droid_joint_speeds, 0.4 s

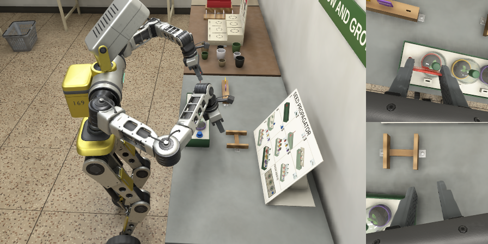R joints 81 42 -74 106 -111 89 54, 506 -158 173, 37 4 -93, 12 -99 0, 32. L joints 92 53 -79 117 78 -88 -124, 460 189 208, 38 -6 -92, -14 -99 0, 39. Torso joints 424. Base. Camera 292 -1135 1065, 4 75 -66, 100 -7 -2

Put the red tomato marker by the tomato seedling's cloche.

[0.00, 0.00, 0.00, 0.00, 0.00, 0.00, 0.00, 0.71, -0.25, 0.08, -0.24, 0.51, -0.40, 0.16, 0.49, 0.70, 0.001, 0.000, 0.000, 0.000]
